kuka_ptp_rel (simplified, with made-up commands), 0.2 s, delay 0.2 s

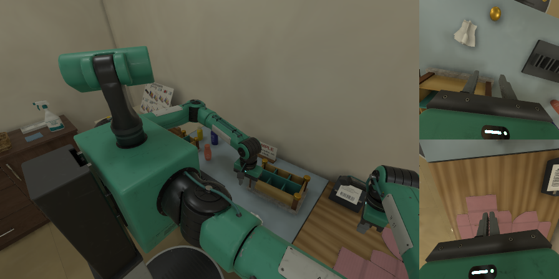R joints 76 88 -77 109 -91 89 -75, 460 -540 181, 1 0 -100, 100 10 1, 4. L joints 84 0 -95 101 82 -86 108, 421 -137 113, 1 0 -100, -11 99 0, 48. Torso joints 656. Base. Camera -91 -458 772, 57 60 -56, 70 -71 -6

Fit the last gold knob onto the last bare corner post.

R: PTP_REL {A1 -0.35, A2 -0.03, A3 -0.32, A4 -0.02, A5 -0.24, A6 -0.62, A7 0.01}
R: GRIP(6.8)
L: PTP_REL {A1 -1.31, A2 -3.02, A3 -1.82, A4 3.29, A5 -1.78, A6 0.21, A7 6.61}
SET_torso({t1 4.5})
